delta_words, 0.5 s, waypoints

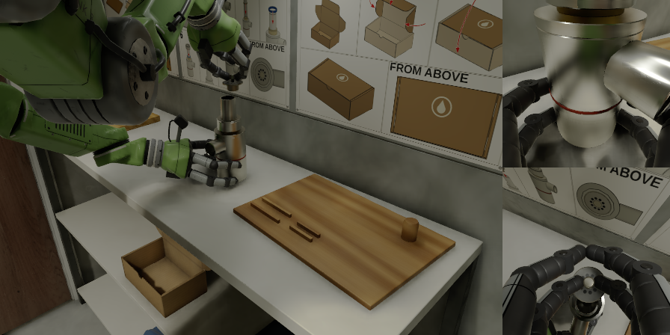R -43 189 832, 25 73 64, 94 -1 -35, 0, tips 18 -7 146, 18 7 145, -18 15 147, -18 -10 147. L -57 394 803, 95 27 17, 17 0 -99, 56, tips 18 37 146, 18 -35 146, -18 -36 146, -18 38 146. Base. Camera 426, -1 45 89, 100 3 0

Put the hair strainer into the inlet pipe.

R left 5 down 1 near 10 tipaway 0t500501499i500497499m500493498r500507497 L right 0 tipright 1 close 15t500468490i500546480m499547480r499453482 B500500500
